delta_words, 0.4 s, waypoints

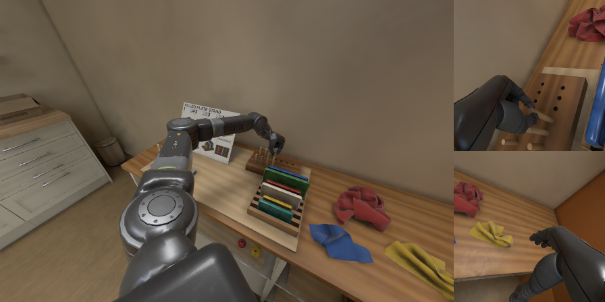R 529 300 1, 0 100 0, 86 0 51, 96, tips 15 -12 123, 21 106 124, 4 106 125, -13 107 122, -28 104 102. L 234 464 604, 7 100 2, -94 7 -34, 0, tips 16 -36 124, 16 -57 126, 7 -45 62, -10 -42 56, -22 -42 51. Base. Head 60 36. Camera 612, -1 59 80, 100 2 0

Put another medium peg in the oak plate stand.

R right 0 tipaway 0 L down 4 close 1t502487495i502514495m500500500r499499500l500500500 B500500500
